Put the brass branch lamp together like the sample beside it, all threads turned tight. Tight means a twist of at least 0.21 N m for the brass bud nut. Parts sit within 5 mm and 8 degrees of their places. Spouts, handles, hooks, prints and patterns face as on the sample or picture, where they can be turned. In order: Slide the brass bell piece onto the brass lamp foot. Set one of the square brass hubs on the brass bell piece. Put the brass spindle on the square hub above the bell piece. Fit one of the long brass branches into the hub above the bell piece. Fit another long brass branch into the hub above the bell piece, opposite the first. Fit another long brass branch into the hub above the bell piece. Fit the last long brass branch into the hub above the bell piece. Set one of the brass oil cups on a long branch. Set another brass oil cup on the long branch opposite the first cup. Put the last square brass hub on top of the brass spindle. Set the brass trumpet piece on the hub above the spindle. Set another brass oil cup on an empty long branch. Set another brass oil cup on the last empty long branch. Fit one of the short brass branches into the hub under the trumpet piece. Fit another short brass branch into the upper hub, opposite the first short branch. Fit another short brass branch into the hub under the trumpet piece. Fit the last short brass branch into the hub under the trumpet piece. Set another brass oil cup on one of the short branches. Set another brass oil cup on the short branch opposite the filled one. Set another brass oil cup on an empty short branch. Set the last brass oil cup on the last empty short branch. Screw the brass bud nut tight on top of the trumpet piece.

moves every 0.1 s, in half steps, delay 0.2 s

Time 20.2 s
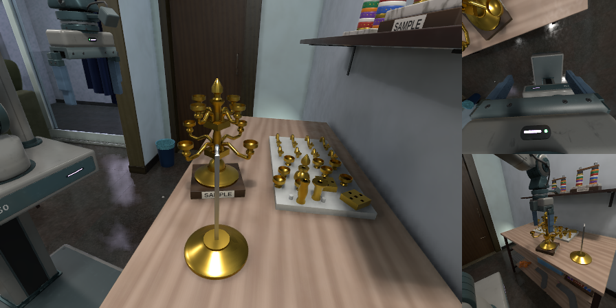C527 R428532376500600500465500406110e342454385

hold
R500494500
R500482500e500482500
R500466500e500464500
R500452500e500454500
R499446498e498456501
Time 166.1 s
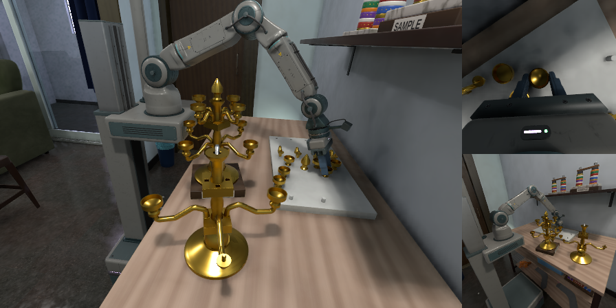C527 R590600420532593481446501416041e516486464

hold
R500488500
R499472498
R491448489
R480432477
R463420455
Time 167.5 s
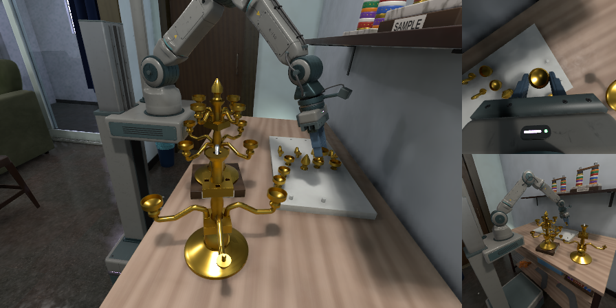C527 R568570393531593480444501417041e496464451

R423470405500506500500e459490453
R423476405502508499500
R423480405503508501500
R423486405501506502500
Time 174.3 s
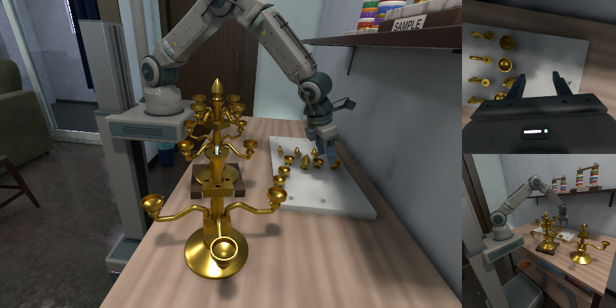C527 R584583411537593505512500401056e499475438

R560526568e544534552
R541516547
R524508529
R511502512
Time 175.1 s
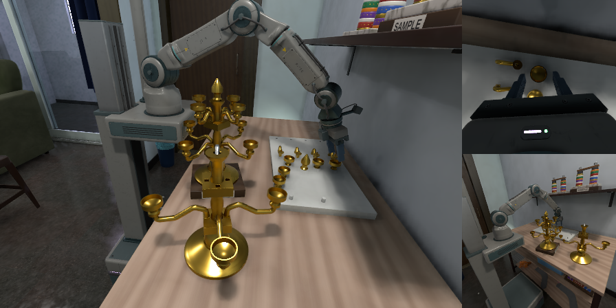C527 R602591433537593505512500401056e513485452

R504520502
R504530502
R506532501
R506528501
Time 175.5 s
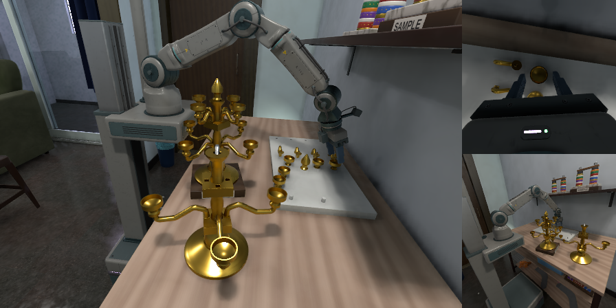C527 R602594433537593505512501401056e514486452

R506520501
R503512501
R500506500
R500502500
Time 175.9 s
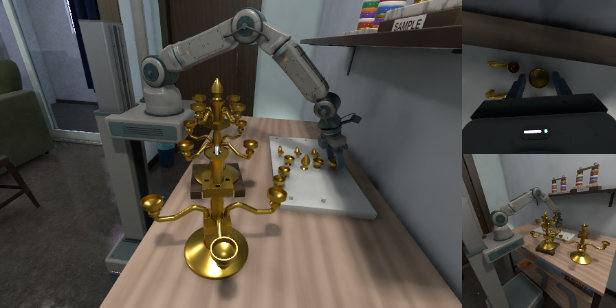C527 R603600434537593505512501401056e516491452

R500500500498500501460
R500500500498500501460
R500500500500500500460
hold
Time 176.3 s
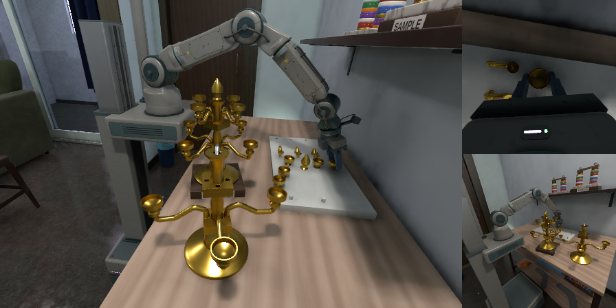C527 R603600434537593505512500401041e516491452

hold
hold
R500488500
R497472499
R487452487
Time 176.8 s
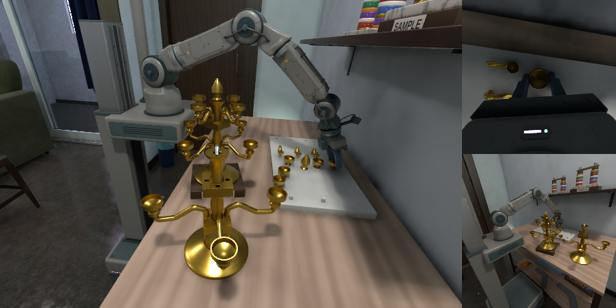C527 R603600433537593505512500401040e516491452

R472440473
R454432449500498500500
R435434431500496500500
R424440421500492500500
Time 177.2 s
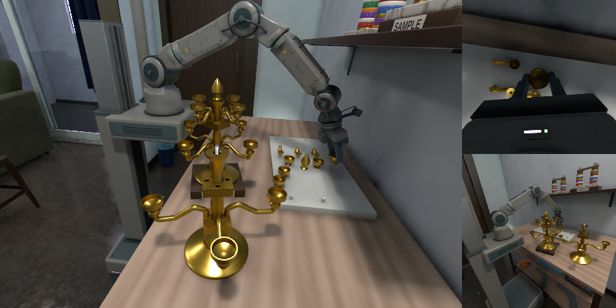C527 R601591431537593505512500401040e512485451

R418446420498486501500
R416450421498480501500
R414452420498478501500
R409456421498478501500
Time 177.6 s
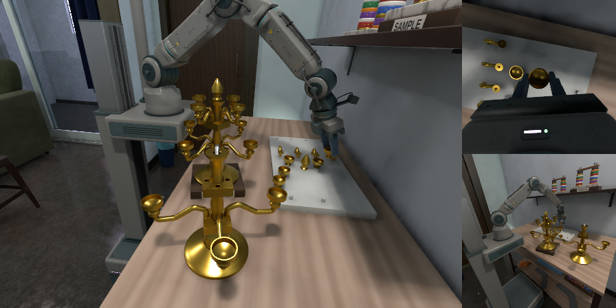C527 R586578415537593506518499402040e499473441

R407460425498480501500
R406462428500480500500
R404464427501478502500
R400466429498478501500
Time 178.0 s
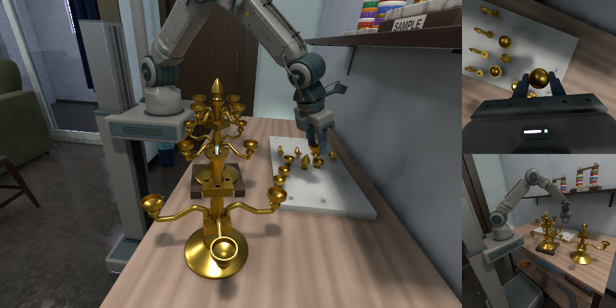C527 R567569398535593510534497406040e484466431

R396468434498478501500
R392474442498478501500e441484484
R388478447498480501500
R383486458498482501500
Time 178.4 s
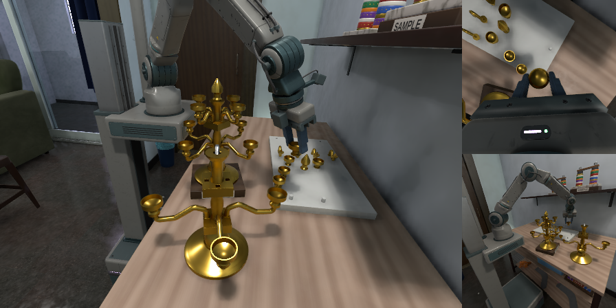C527 R545562383533593515548497413040e470462424

R378496468498486501500
R377510485500492500500
R383524501
R396534509
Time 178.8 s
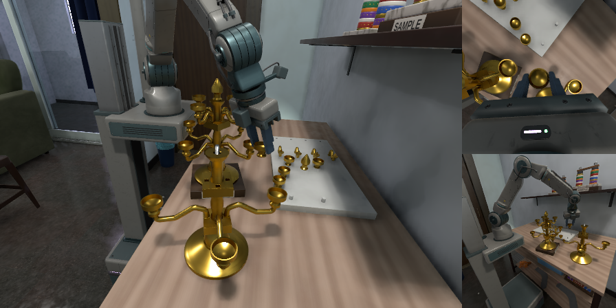C527 R521559374530594517560495420040e457458422

R416538510
R444532506
R466520503
R484510501
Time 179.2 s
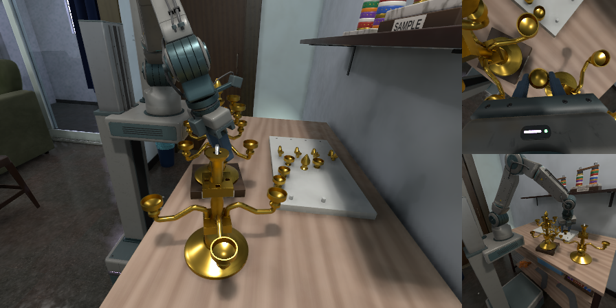C527 R498565374530594518561495421040e446455422

hold
hold
hold
hold
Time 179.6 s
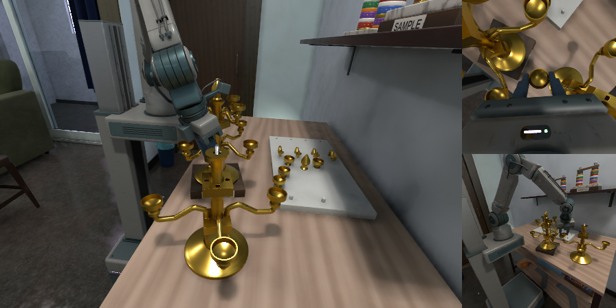C527 R494568375530594518561496421040e444455422

hold
R500504500
R500508500
R500510500
R500508500
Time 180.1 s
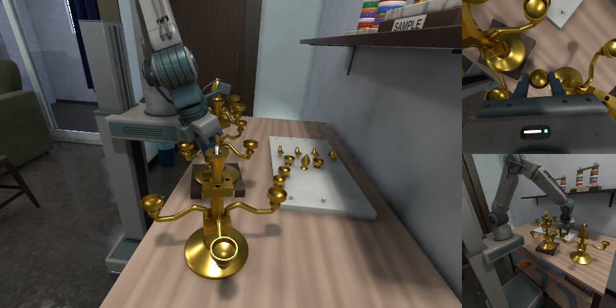C527 R494568375530594518561496421040e444455422

R500508500
R500510500
R500510500
R500510500
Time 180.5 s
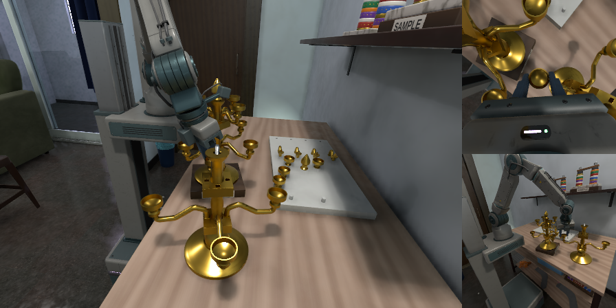C527 R494570375530594518561496421040e444456420

R500510500
R501510497
R501510497
R501508497
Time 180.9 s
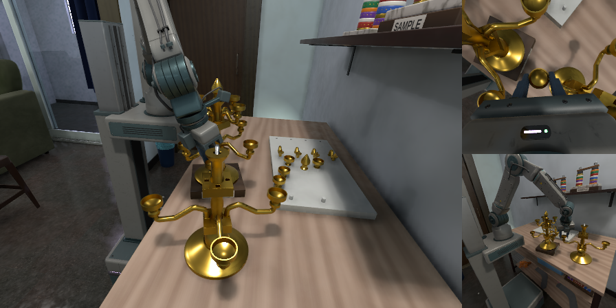C527 R494573374530594518561496421040e444457419

R500504500500500500500
hold
hold
R501500497500500500516
hold
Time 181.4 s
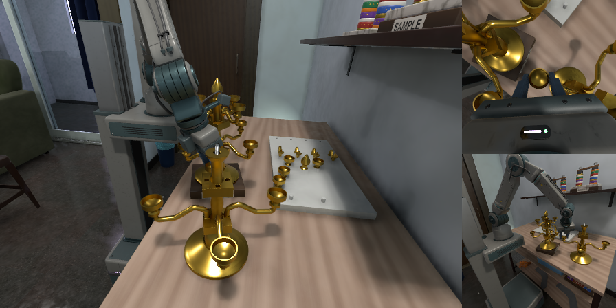C527 R494574374530594518561496421040e445458418

hold
hold
R499500503
hold
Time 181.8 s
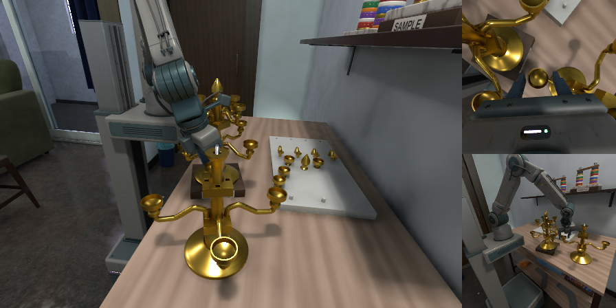C527 R494574374530594518561496421056e445459418

hold
hold
R499488498
R498474497
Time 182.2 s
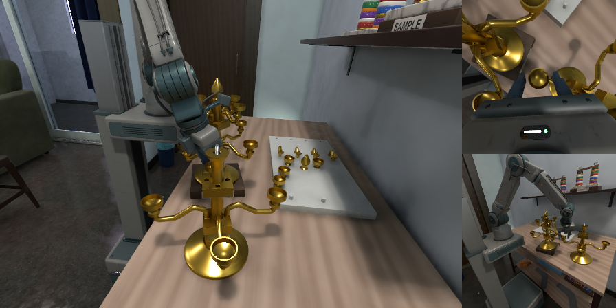C527 R494574374530594518561496421056e445459418

R499456496
R509444496
R540434500
R572430503
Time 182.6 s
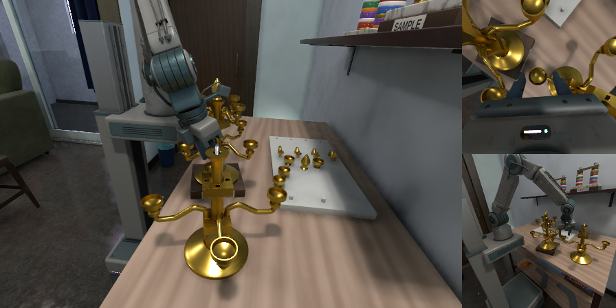C527 R494568373530594518561496421056e444456420

R596440515499490503500
R606456530497480507469
R609476548494470509500
R605490560491462511500
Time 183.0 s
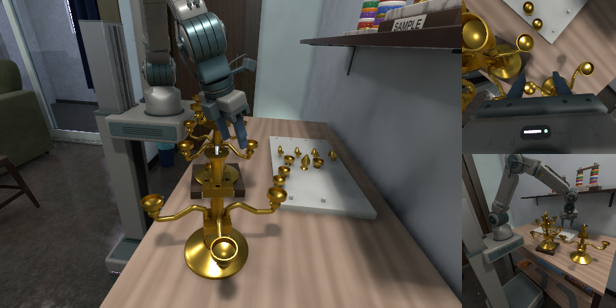C527 R510554375528594519564496424056e449453426

R596504573488456511500
R589516583488456511500
R579528589488456511500
R569536593487456509500
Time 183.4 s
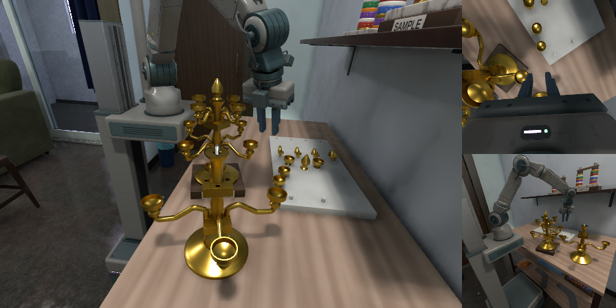C527 R531553389515597518584497445025e462455429

R560542597486456507500
R550546601486458504500
R542552604488468503500
R538556604492478503500
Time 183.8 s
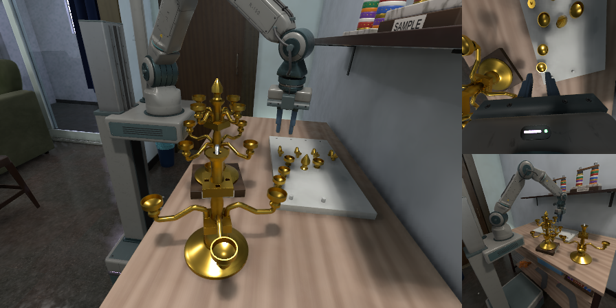C527 R545561410504599511597499475025e475457435

R534560605496488501500
R528562607
R520562607
R516562604
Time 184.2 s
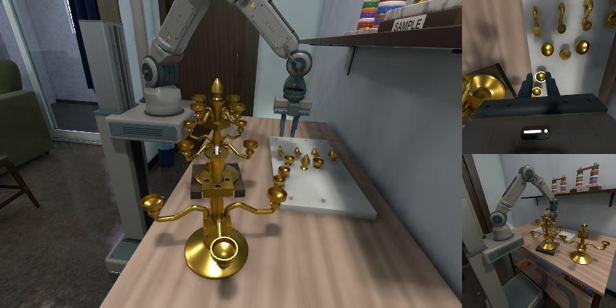C527 R553574432501600506599500489025e485459443

R513558592
R509550575
R504534553
R502520532
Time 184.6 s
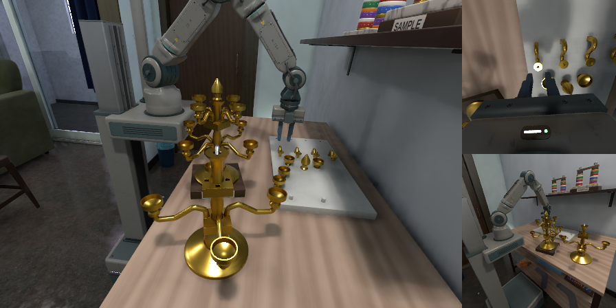C527 R556586453501600506599500489025e495463450

R503508515
hold
R500500500
hold
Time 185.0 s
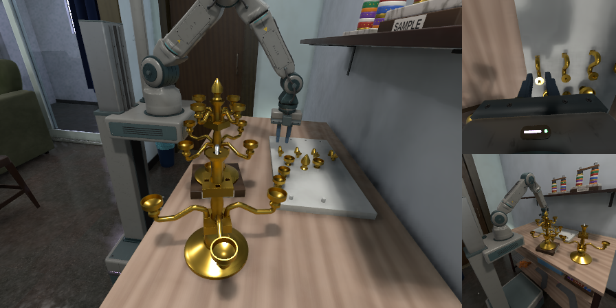C527 R557590459501600506599499489025e499465454

hold
R500508500
R498518501501498502500
R498532501
R498540501
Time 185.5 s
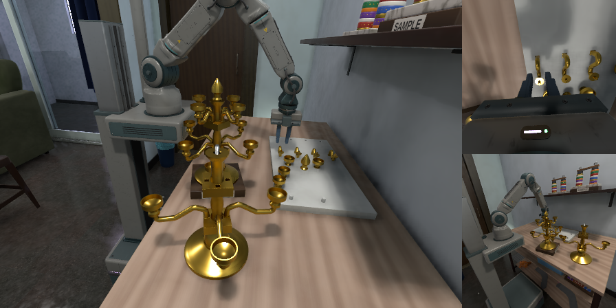C527 R557591459501600506599500489025e499466454

R498542501
R498536501
R500526500
R500516500
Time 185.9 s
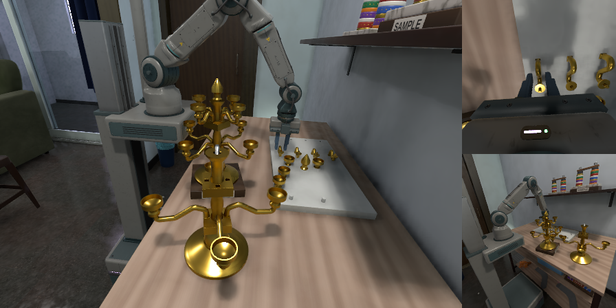C527 R556600460500600507599500490025e503470453

R500510500
R500506500
hold
hold
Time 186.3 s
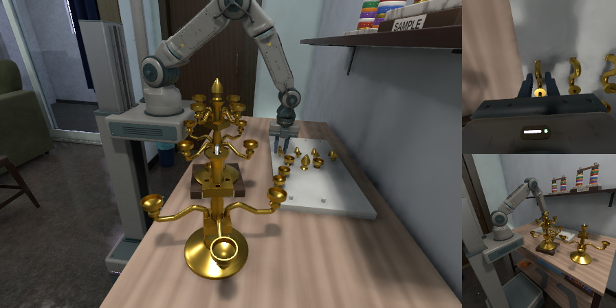C527 R556603460500600507599500490025e505473452

R498500501500500500475
hold
hold
hold
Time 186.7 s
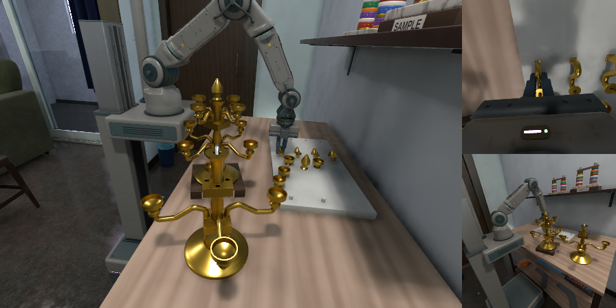C527 R556603460501600507599500490011e505473453

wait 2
R500490500
R500478500
R500466500
R499460496
R499444481
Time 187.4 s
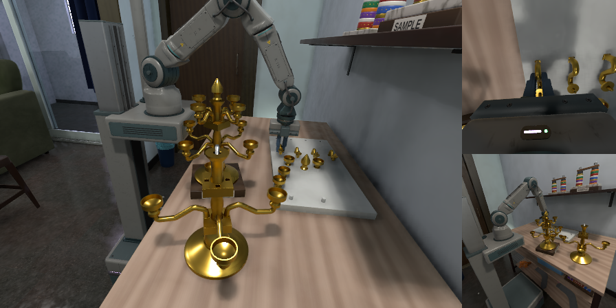C527 R556600460500600507599500490011e504472453

R495430463
R490416442
R485410423502502499500
R482412411500516500500
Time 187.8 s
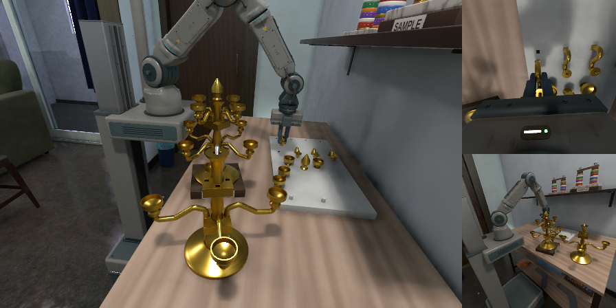C527 R556588455501600507599500490011e498465451

R476416406498534501500
R469422403497548499500
R465426401497558499500
R457430399497562502500
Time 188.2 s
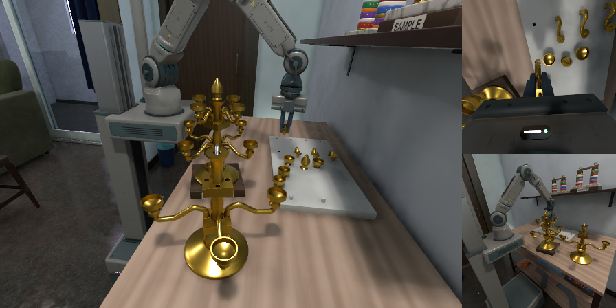C527 R551569435502600506596500473011e485457447

R453436399498564504500
R445442399497564502500
R438448399497562502500
R429454401498562504500
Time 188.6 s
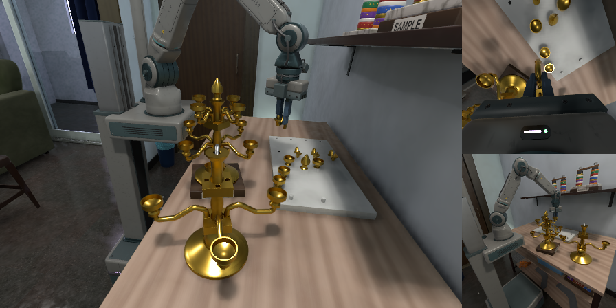C527 R542555414503600503574500433011e475451447

R424460404499562503500
R418470406499562503500
R412478407498556504500
R410488411499538503500
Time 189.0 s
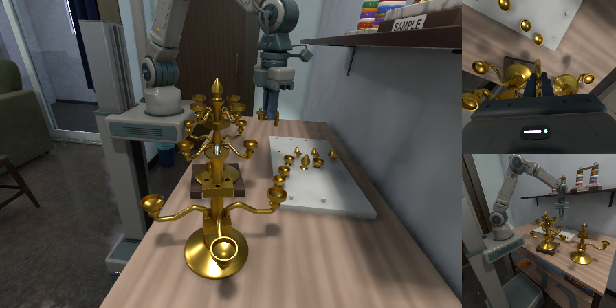C527 R527545393502600501536500407011e468448445

R406496413498518501500
R401508417
R403516418
R409526417500500500500
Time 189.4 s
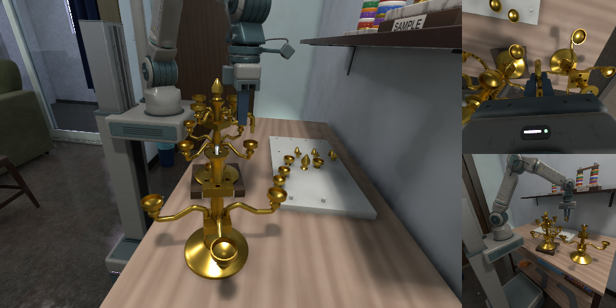C527 R507544374501600500513500401011e463448441

R416532414
R435534416
R456528423
R477520443
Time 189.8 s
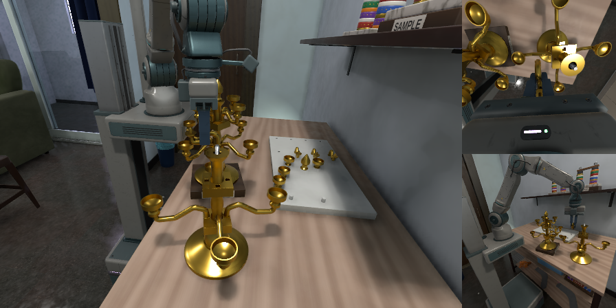C527 R489549355501600500513500401011e458452430

R491512465
R499504484
hold
hold
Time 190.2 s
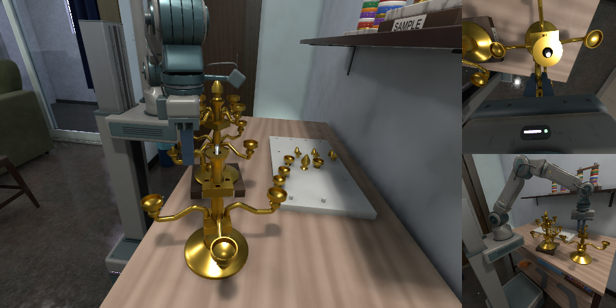C527 R484553344501600500513500401011e457459421

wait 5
R502498499
R504498495
R504500492
R504500492
